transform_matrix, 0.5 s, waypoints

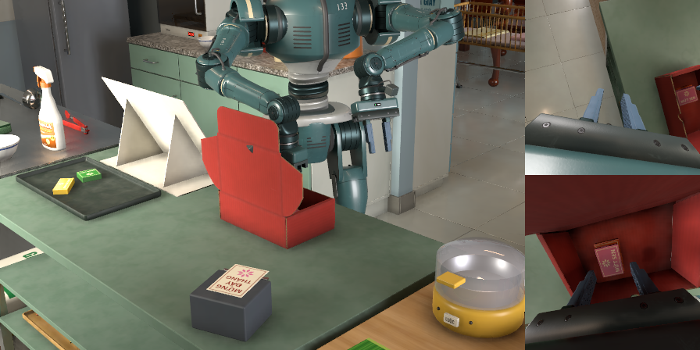R 596 -246 92, 0 0 -100, -88 -47 0, 61. L 556 12 165, 40 1 -92, 0 -100 -1, 32. Base. Camera 2217 -669 777, -91 21 -36, 23 97 -3
right matrix: 0.473 -0.881 0.001 0.596 -0.881 -0.473 -0.001 -0.246 0.002 -0.001 -1.000 0.092; gripper: 0.061
left matrix: 0.919 0.005 0.395 0.556 0.001 -1.000 0.009 0.012 0.395 -0.008 -0.919 0.165; gripper: 0.032
base: 0.000 0.000 0.000

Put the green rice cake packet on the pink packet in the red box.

right matrix: 0.614 -0.789 -0.014 0.496 -0.789 -0.614 0.004 -0.309 -0.012 0.008 -1.000 0.153; gripper: 0.070
